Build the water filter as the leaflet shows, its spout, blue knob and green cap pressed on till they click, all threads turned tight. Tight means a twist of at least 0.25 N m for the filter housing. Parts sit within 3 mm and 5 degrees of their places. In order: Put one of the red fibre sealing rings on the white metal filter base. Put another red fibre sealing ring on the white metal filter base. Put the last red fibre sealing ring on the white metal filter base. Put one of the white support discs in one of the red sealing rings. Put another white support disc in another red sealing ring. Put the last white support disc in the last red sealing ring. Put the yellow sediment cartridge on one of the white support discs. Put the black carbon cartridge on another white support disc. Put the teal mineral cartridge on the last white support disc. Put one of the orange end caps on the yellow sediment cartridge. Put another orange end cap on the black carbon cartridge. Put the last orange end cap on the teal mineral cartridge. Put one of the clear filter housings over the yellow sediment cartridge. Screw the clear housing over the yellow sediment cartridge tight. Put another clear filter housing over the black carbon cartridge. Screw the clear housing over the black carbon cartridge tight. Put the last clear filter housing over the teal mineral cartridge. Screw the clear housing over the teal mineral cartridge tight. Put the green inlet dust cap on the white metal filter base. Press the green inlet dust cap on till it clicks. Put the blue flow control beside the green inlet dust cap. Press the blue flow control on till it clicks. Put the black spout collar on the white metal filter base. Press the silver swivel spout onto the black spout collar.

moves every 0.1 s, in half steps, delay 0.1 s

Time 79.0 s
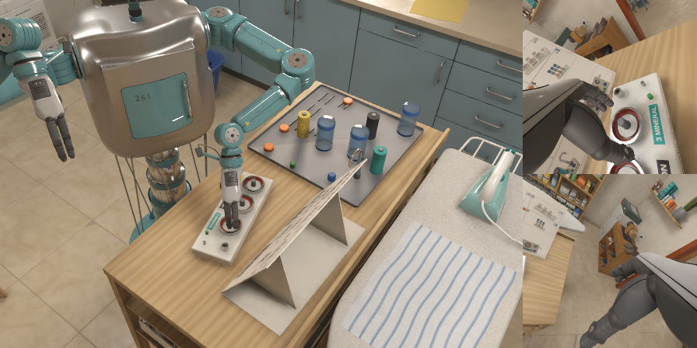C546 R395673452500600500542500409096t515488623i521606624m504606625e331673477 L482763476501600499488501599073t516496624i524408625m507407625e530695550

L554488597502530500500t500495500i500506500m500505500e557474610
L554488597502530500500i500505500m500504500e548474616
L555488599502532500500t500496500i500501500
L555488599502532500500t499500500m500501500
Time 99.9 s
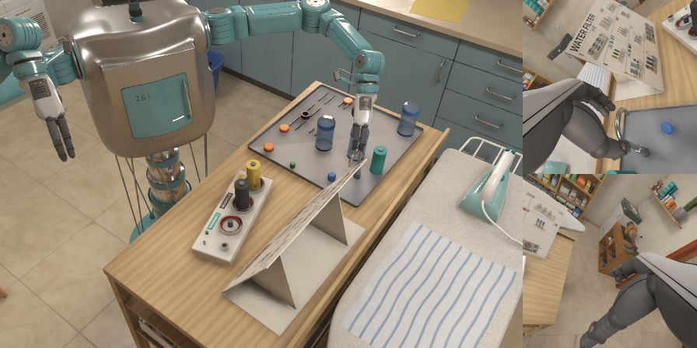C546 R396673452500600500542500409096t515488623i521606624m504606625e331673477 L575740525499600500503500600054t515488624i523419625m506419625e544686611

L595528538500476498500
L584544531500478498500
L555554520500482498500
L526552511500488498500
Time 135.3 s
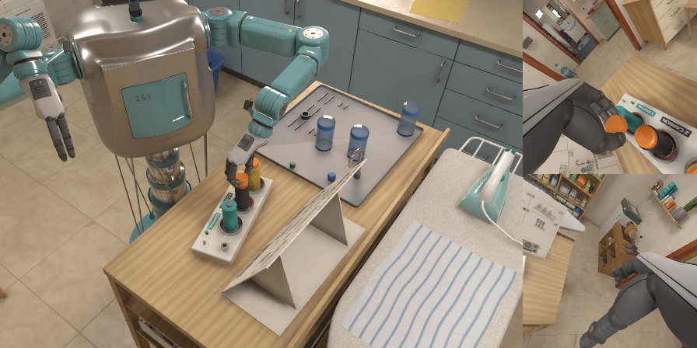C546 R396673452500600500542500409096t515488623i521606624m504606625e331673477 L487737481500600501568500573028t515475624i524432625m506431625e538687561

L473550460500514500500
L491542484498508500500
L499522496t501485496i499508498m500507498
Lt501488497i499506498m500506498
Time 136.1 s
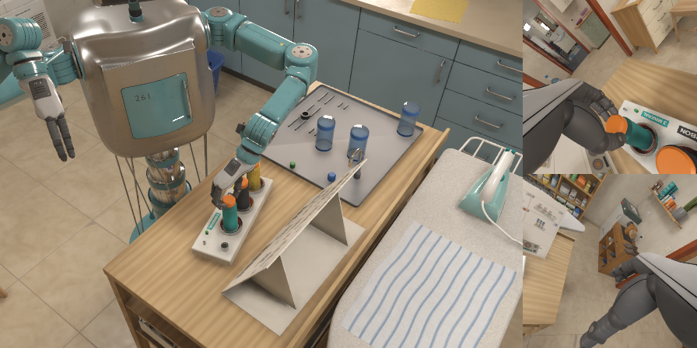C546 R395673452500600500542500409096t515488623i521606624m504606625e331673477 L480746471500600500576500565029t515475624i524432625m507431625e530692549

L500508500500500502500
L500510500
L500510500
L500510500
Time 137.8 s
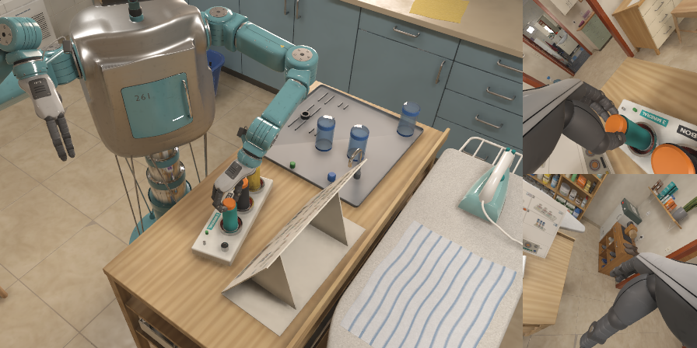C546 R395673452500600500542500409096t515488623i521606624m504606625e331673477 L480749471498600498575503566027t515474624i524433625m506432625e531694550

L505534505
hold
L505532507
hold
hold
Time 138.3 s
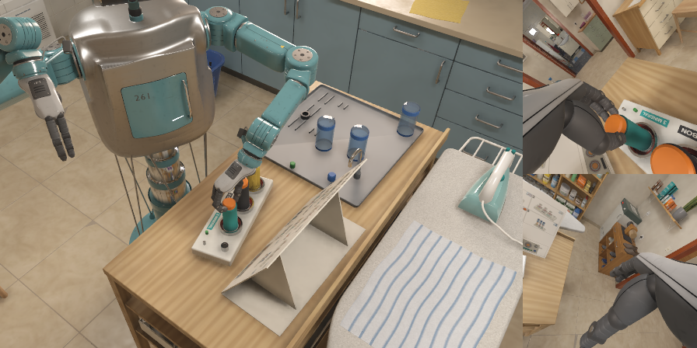C546 R395673453500600500542500409096t515488623i521606624m504606625e330673477 L480750471497600497576504565027t515475624i524434625m506433623e531695550

L504514503504500499500t502482495i499508498m500508498
L502502500500500500500t500501500i500501500m500501500
L500500500i500499500m500499500
L500498500t500501500i500499500m500499500
L500484500t500501500i500498500m500498500e500484498
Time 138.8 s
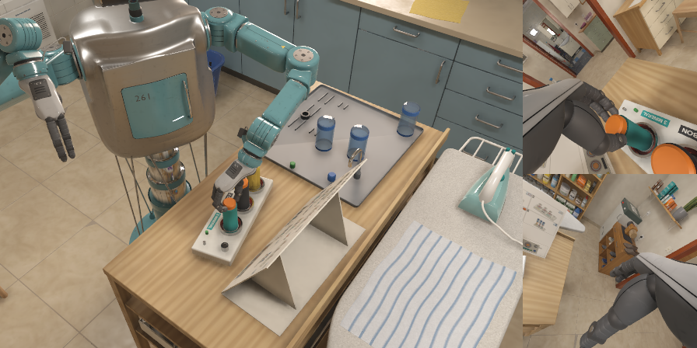C546 R396673452500600500542500409096t515488623i521606624m504606625e331673477 L480749471497600497575504565030t515478624i524433625m506432624e531695551

L504468503500496500500t500502500i500497500m500498500
L523454518500476500500t500508500i499490500m500491500
L546454537502454500500t500512500i499486500m500485501
L569470555502440500500t500514500i500485500m500484501
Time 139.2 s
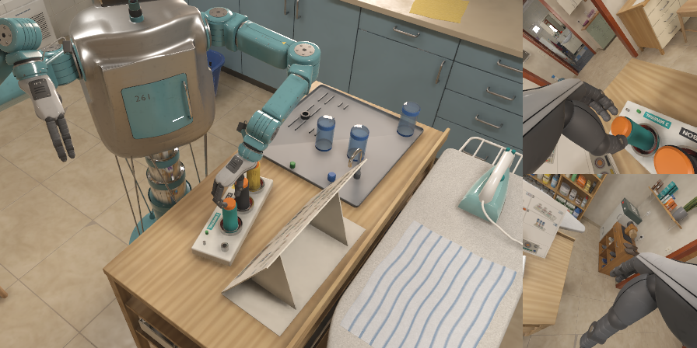C546 R395673452500600500542500409096t515488623i521606624m504606625e331673477 L482744472498600497571504570037t515480624i524428625m506428624e533691553

L582492564504434503500t500509500m500490501
L585502568504430503500i500495500
L587504569502430502500e530492595
L587504569502430500500e521496587
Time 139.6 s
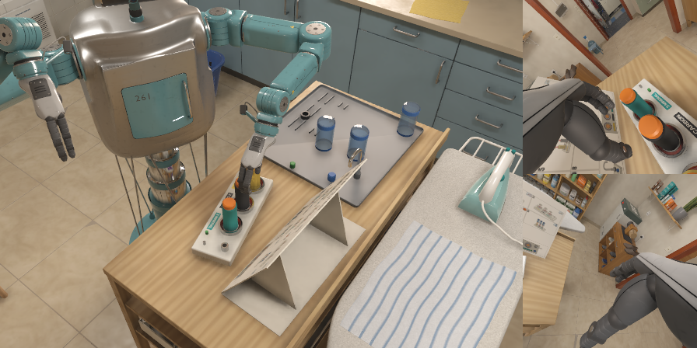C546 R396673452500600500542500409096t515488623i521606624m504606625e331673477 L498740485498600498532503595065t515493624i524413625m506413625e542686572

L588504567504430501500e516502582
L586506566504430501500e509506573
L588506567502430500500e506504570
L587506569502432500500
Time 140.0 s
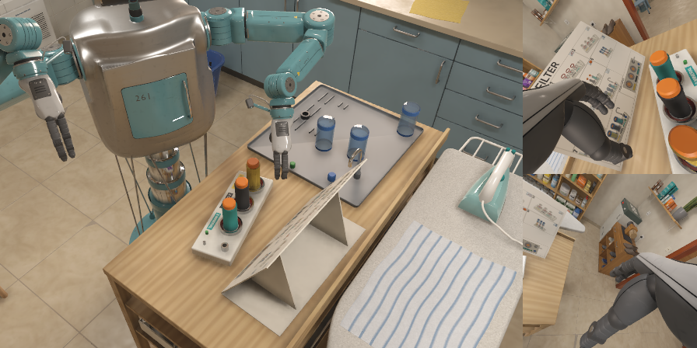C546 R396673452500600500542500409096t515488623i521606624m504606625e331673477 L516741500499600498482502598066t515494624i524413625m506413625e546686590

L587506569502432500500
L587504569502430500500
L587504569502430500500
L588506567502430500500
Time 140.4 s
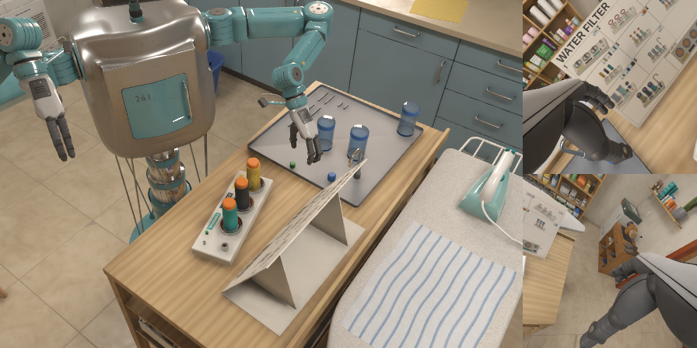C546 R396673452500600500542500409096t515488623i521606624m504606625e331673477 L535742514499600498436501577066t515494624i524413625m506413625e546687603

L588506567502432500500
L588506567504432501500
L585506568504432499500
L585506568502430498500
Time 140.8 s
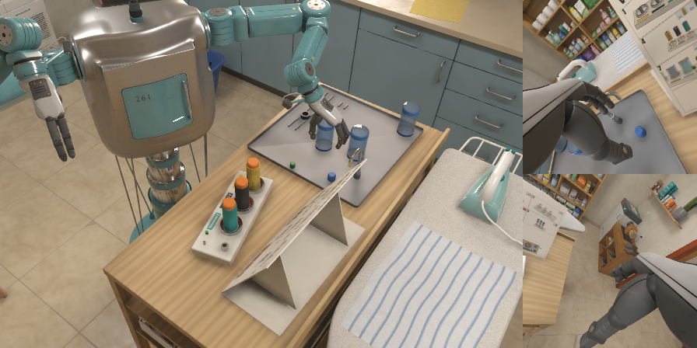C546 R396673452500600500542500409096t515488623i521606624m504606625e331673477 L553743528499600499407499537066t515494624i524413625m506413625e545688611

L587504569502430498500
L588504567502432500500
L582508564502436498500e502494500
L564516550500448498500
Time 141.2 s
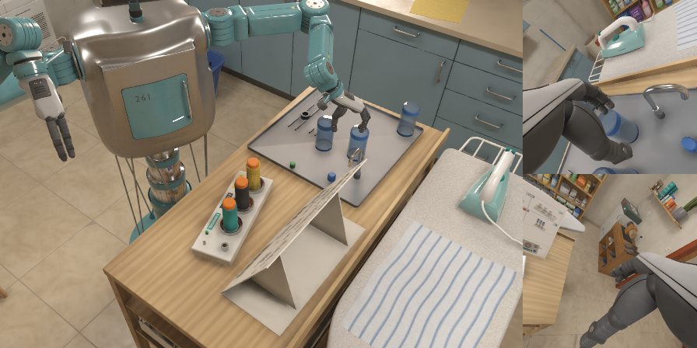C546 R395673452500600500542500409096t515488623i521606624m504606625e331673477 L571744543499600500401499487066t515494624i524413625m506413625e544689613

L543522532500464498500
L521518516502482498500
L507506505
L500500500500500500500
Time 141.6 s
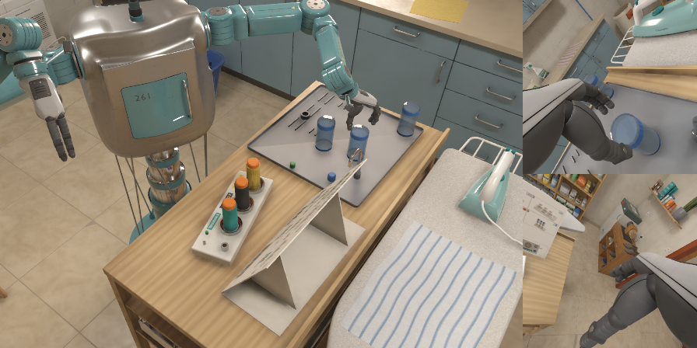C546 R396673452500600500542500409096t515488623i521606624m504606625e331673477 L581748551500600500409500460066t515494624i524413625m506413625e544688612

hold
hold
L498512498
L498526498500498500500
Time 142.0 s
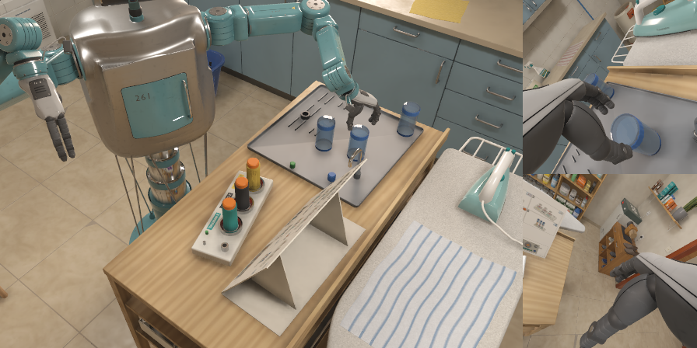C546 R395673452500600500542500409096t515488623i521606624m504606625e331673477 L581748551500600500409500459066t515494624i524413625m506413625e544688612

L498532500
L500530500
L500524500
L500518500
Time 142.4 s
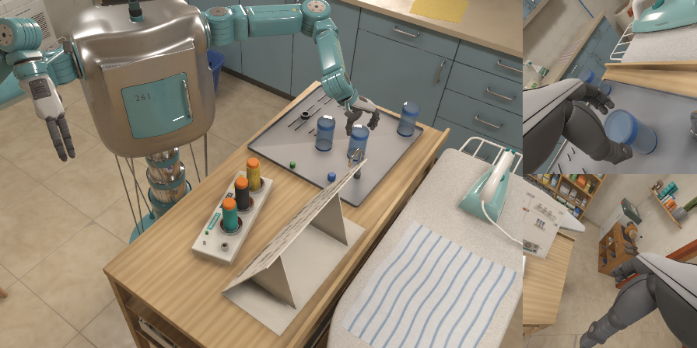C546 R396673452500600500542500409096t515488623i521606624m504606625e331673477 L581753551500600500409500459066t515494624i524413625m506413625e545689611

L500510500
hold
L500500500
hold
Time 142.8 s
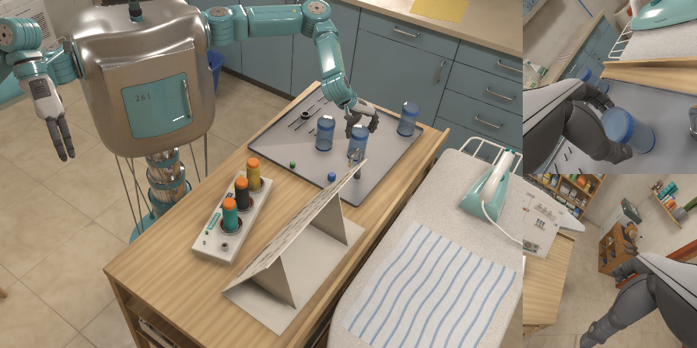C546 R396673452500600500542500409096t515488623i521606624m504606625e331673477 L581756551500600500409500459066t515494624i524413625m506413625e545690610

hold
Lt500493500i500506500m500506500
Lt500487500i500512500m500511500
Li500512500m500512500
Lt501494500i500502500m500501499
Lt501485498i499503499m500504498
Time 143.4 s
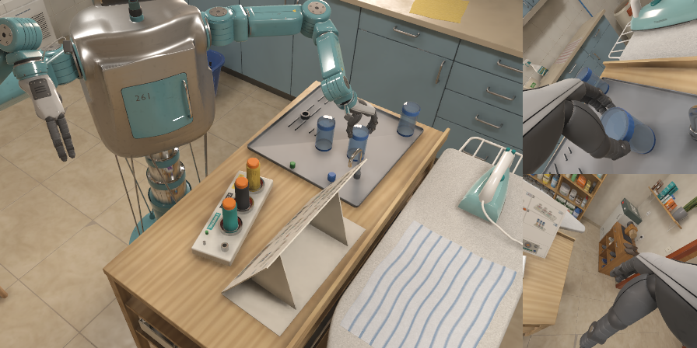C546 R396673452500600500542500409096t515488623i521606624m504606625e331673477 L581756551500600500409500459052t515488624i524421625m506420626e545690610

Lt502476496i499508499m500508497
L496492499i499510499m500510498
L492478497498502500500t501476496i499514499m500513498
L472466487498506500500m500513497
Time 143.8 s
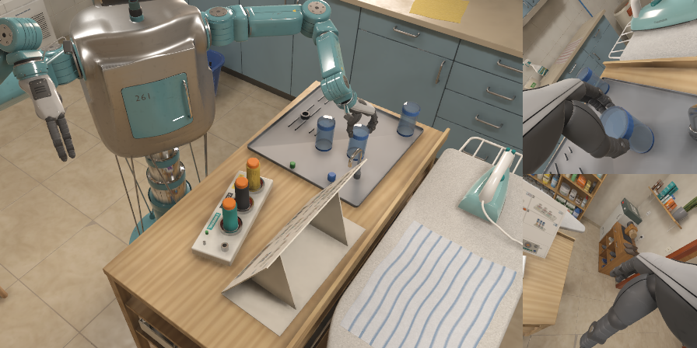C546 R396673452500600500542500409096t515488623i521606624m504606625e331673477 L581755551500600500409500459051t515485624i524419625m506419625e545690610

L444460474500510500500
L420458461500512500500t502476495
L409456455500514500500
L405456454502514500500e507486459
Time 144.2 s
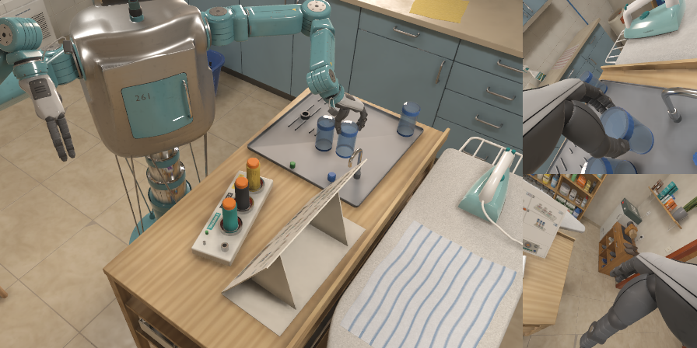C546 R396673452500600500542500409096t515488623i521606624m504606625e331673477 L568746544500600499406500466050t515485624i524421626m507420625e545689610

L405456454502514500500e507482450
L405456454500514500500
L403458454500516502500
L403456454500516502500e497474424
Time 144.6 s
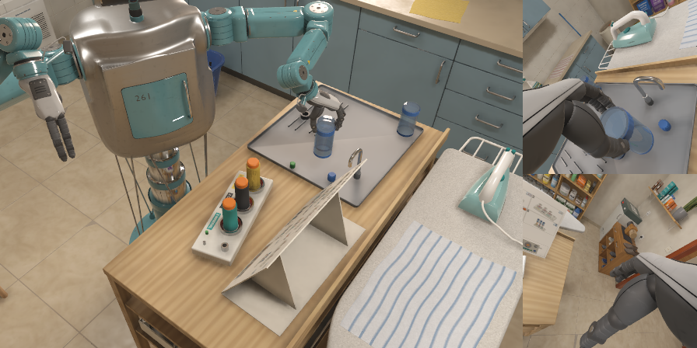C546 R396673452500600500542500409096t515488623i521606624m504606625e331673477 L548737535501600499403501476050t515485624i524421626m507420625e546686600

L403456454502516502500e493452417
L403456454502514500500e483436416
L403456454500514500500e473424414
L403456454500514502500e462416418
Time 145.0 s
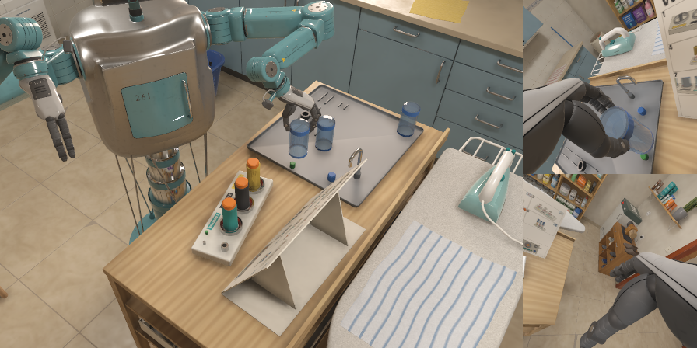C546 R396673452500600500542500409096t515488623i521606624m504606625e330673477 L527728525501600500401501487050t515485624i524421626m507420625e544677583

L405456454500514502500e449412422
L405458454500516502500e436408427
L403462454500516500500e425406433
L416478460500512500500e425424444
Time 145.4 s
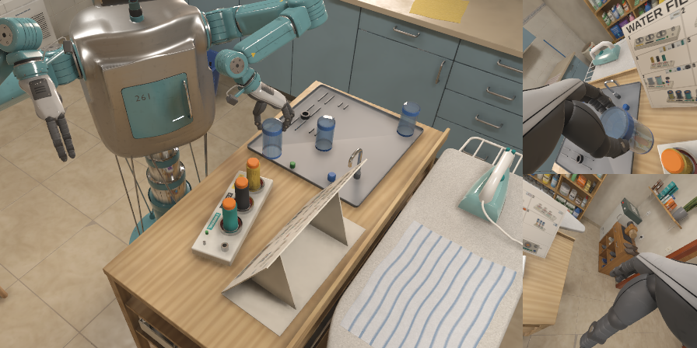C546 R396673452500600500542500409096t515488623i521606624m504606625e331673477 L507719516500600499400500498050t515485624i524421626m507420625e534659566

L438506471500510502500e443454457
L466520484e466480474
L489514494e486492489
L498504500500502500500e498500498
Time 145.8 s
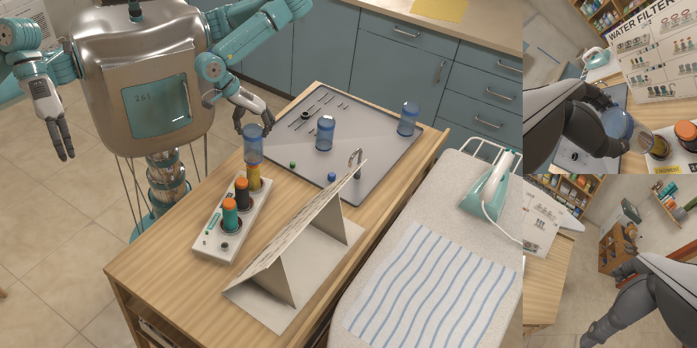C546 R396673452500600500542500409096t515488623i521606624m504606625e331673477 L496720510500600499400500504050t515485624i524421626m507420625e522648557

Le502500500
hold
hold
L502504500
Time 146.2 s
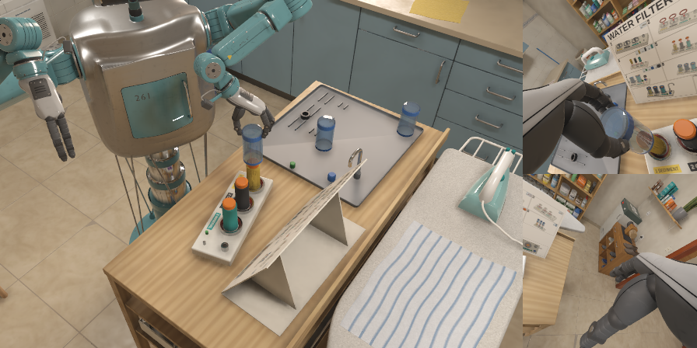C546 R396673452500600500542500409096t515488623i521606624m504606625e330673477 L496720510500600500400500504050t515485624i524421626m507420625e521647556

L502512498498500502500
L502522498
L500532500
L498548500
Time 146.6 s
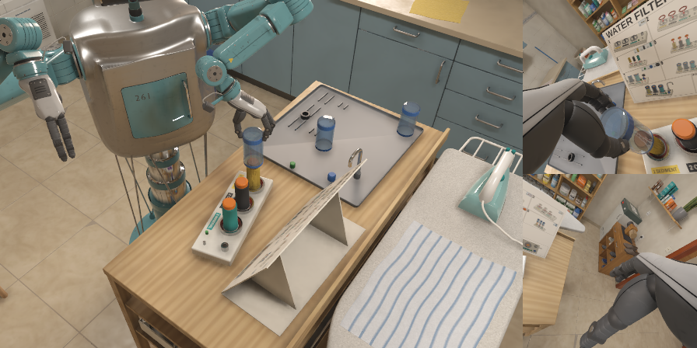C546 R396673452500600500542500409096t515488623i521606624m504606625e330673477 L496724510499600499400499504050t515485624i524421626m507420625e522649556

L500562500
L500570500
L500568500
L500556502e492526476
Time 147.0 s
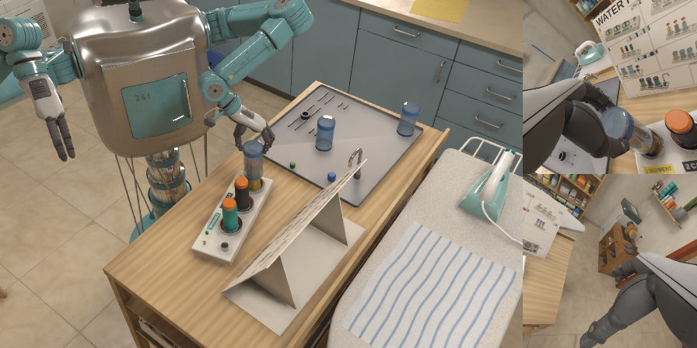C546 R396673452500600500542500409096t515488623i521606624m504606625e330673477 L496737510499600499400500504050t515485624i524421626m507420625e522655551

L500544500
L500530500
L500520500
L500512500
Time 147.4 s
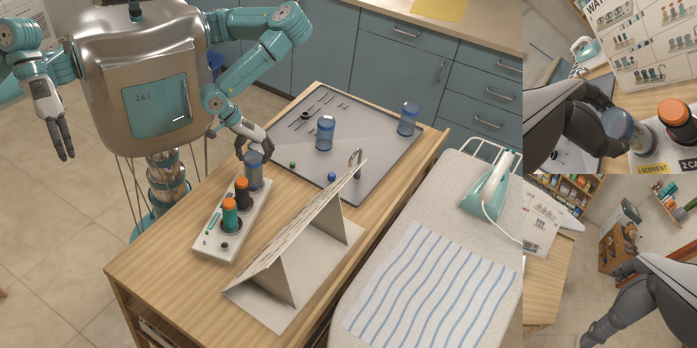C546 R395673452500600500542500409096t515488623i521606624m504606625e331673477 L496745510499600499400500504050t515485624i524421626m507420625e522660547

L500508500
Lt503475495i499512498m500511498
L502506500500500500500
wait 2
L500504498500516500500
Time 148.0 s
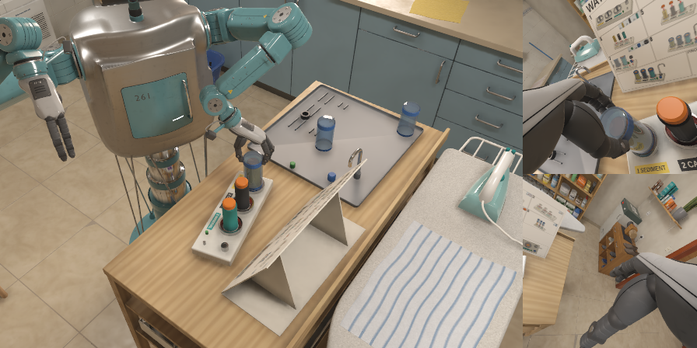C546 R395673452500600500542500409096t515488623i521606624m504606625e331673477 L496746510500600498400500504050t515486624i524421625m507420625e522661546

L500506498500538500500t503477496i498510499m499510499e521508518
L502506498500568500500t503479497m499509499e543522540
L502506498500592500500i499509499e563530566
L502506498500606500500t502480497m501508499e573542590
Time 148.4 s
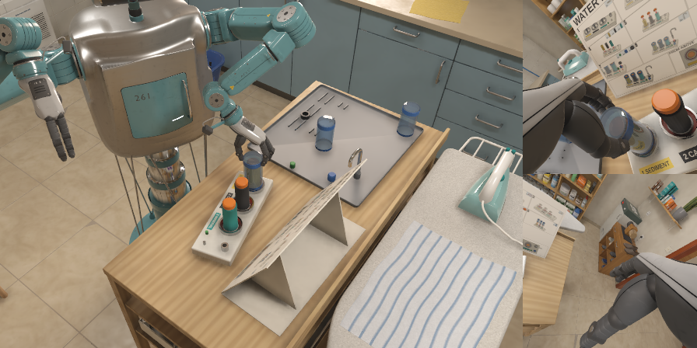C546 R395673452500600500542500409096t515488623i521606624m504606625e331673477 L496746510499600498405500530050t515486624i523421625m506420625e526662550

L502506500500610500500e577552614
L502506498500610500500e567554624
L502506498500608500500t501480497m500507499e549552621
L502506498500604500500
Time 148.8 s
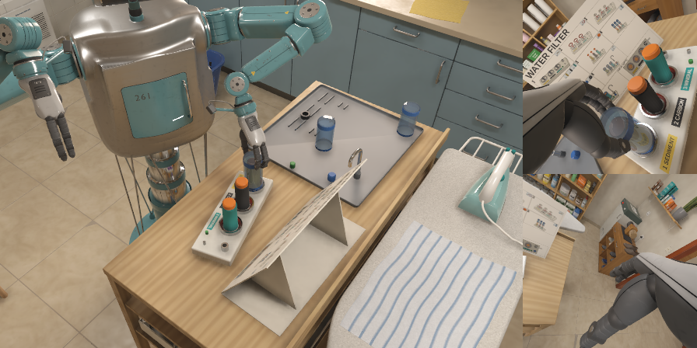C546 R395673452500600500542500409096t515488623i521606624m504606625e330673477 L496746510498600500452500588051t516486624i524421625m506420625e541671572

L502506500500598500500
L502506500500588500500
L502506498500574502500
L502506498500566502500
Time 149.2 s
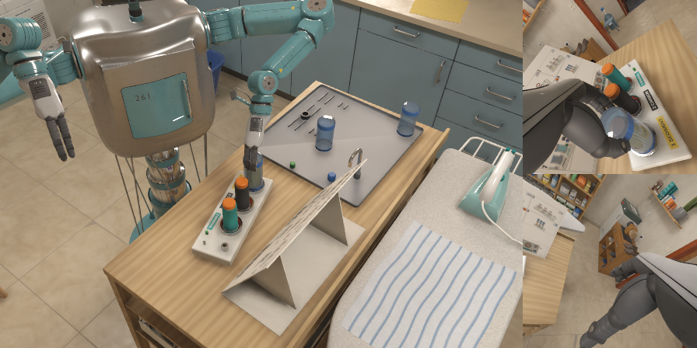C546 R395673452500600500542500409096t515488623i521606624m504606625e331673477 L496746511499600501520499598051t516486624i524421625m506420625e545674588

L502506498500564500500e501508494
L502506498500566500500e504536489
Re500498500 L502506498500568500500e507550485
L502506498500572502500e501550472
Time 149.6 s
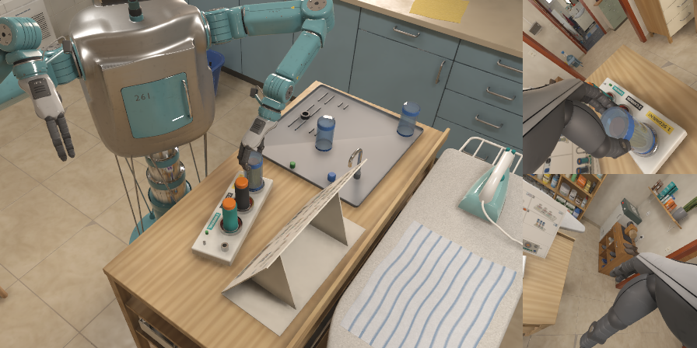C546 R395673452500600500542500409096t515488623i521606624m504606625e331673477 L496746510499600501562499579051t516486624i524421625m506420625e545676587

L500506498500586500500t499481497i499508499
L500506498500602500500
L500506498500608500500
L500506498500610502500e470512405
